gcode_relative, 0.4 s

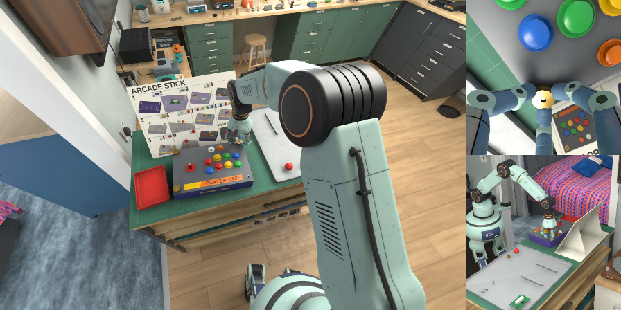R 519 257 75, 0 0 -100, 65 76 0, 19, tips 0 -18 145, 15 10 145, -14 10 146. Base. Camera 43 220 673, 56 7 -83, 13 -99 0

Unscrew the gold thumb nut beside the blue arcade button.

G91 G1 X0.9 Y-0.3 Z0.2 A0.3 B-0.1 C51.1 S4.3
M100 (index) -0.6 -1.5 -0.8
M100 (middle) -0.2 -1.3 -0.1
